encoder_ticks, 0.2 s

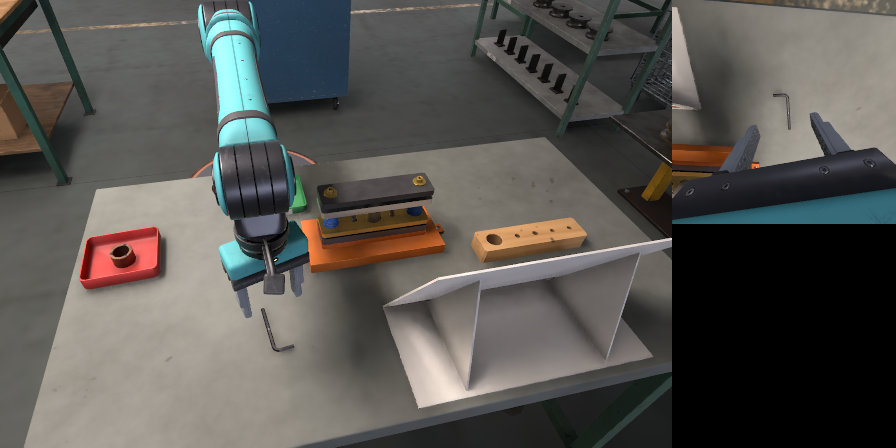R joints -18 27 65 0 88 164, 880 261 132, 0 0 -100, 55 -83 0, 70. Camera 1274 381 668, -72 -5 -69, -8 100 1
1847,2350,2789,2048,3051,3915,70

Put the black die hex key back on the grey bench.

done
